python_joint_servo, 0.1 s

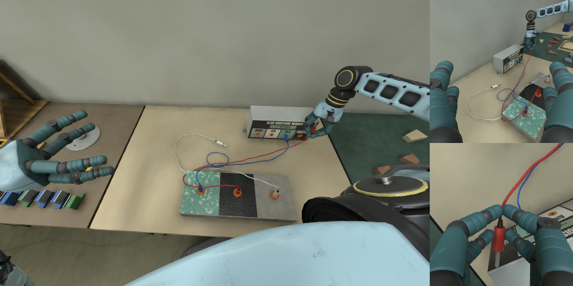R joints 31 95 -45 90 102 -81 -45, 361 -527 170, -9 13 -99, 76 65 2, 0, tips 19 -5 130, 19 8 131, -19 11 131, -19 -17 131. L joints 4 21 22 138 -80 86 -124, 373 139 401, 30 -94 -16, -95 -30 -4, 112, tips 19 66 131, 19 -66 131, -19 -66 131, -19 66 131. Torso joints 780. Base. Camera 121 -26 650, 55 -20 -81, -34 -94 0
right.servo_j([0.535, 1.655, -0.784, 1.577, 1.774, -1.420, -0.785])
right.gripper.move(0.000)
right.move_thumb(0.019, -0.005, 0.130)
right.move_index(0.019, 0.008, 0.131)
right.move_middle(-0.019, 0.011, 0.131)
right.move_ring(-0.019, -0.017, 0.131)
left.servo_j([0.068, 0.359, 0.386, 2.416, -1.396, 1.502, -2.169])
left.gripper.move(0.112)
left.move_thumb(0.019, 0.066, 0.131)
left.move_index(0.019, -0.066, 0.131)
left.move_middle(-0.019, -0.066, 0.131)
left.move_ring(-0.019, 0.066, 0.131)
torso.move(0.780)
base.move(0.000, 0.000, 0.000)

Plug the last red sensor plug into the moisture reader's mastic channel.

right.servo_j([0.496, 1.602, -0.822, 1.507, 1.729, -1.391, -1.022])
right.move_thumb(0.019, -0.003, 0.129)
right.move_index(0.019, 0.005, 0.129)
right.move_middle(-0.019, 0.006, 0.130)
right.move_ring(-0.019, -0.011, 0.130)
